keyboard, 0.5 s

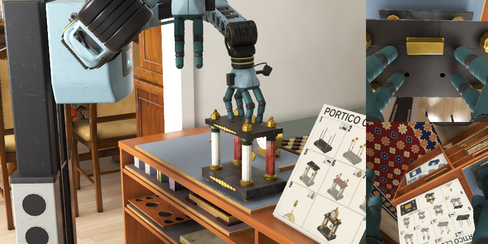R 8 180 1230, 0 100 0, 1 0 100, 112, tips 19 -66 131, 19 66 131, -19 66 131, -19 -66 131. L 156 394 1581, 4 100 2, 50 0 -87, 63, tips 18 38 131, 19 -41 131, -19 -37 131, -19 39 131. Base. Camera 603, -1 25 97, 100 2 0

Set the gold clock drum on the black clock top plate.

L> d22 r42 w59 q18 j1 x3 middle 0 7 0 ring 0 -4 0
